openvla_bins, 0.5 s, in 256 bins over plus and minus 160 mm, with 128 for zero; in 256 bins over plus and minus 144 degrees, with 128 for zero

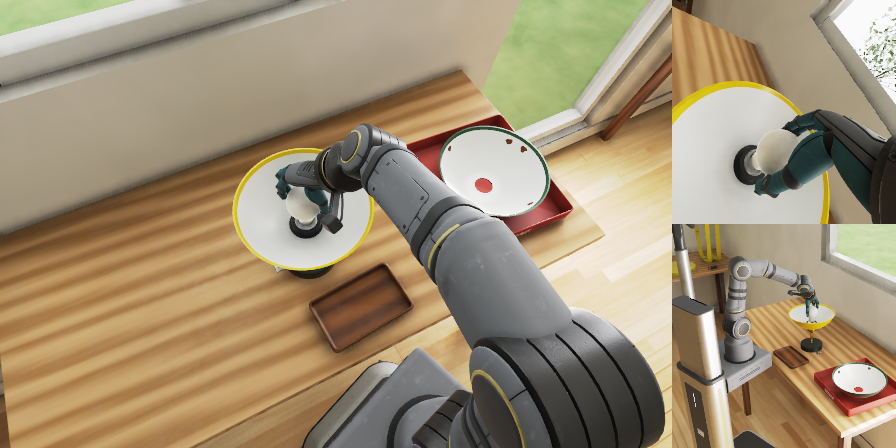R -51 -35 683, 0 47 88, -83 -49 26, 68, tips 13 -1 104, 20 79 106, 5 80 105. Base. Camera 797, 1 -47 -88

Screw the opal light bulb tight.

128 128 128 129 103 81 216 128 128 128 128 128 128 128 128 128 128 128 128
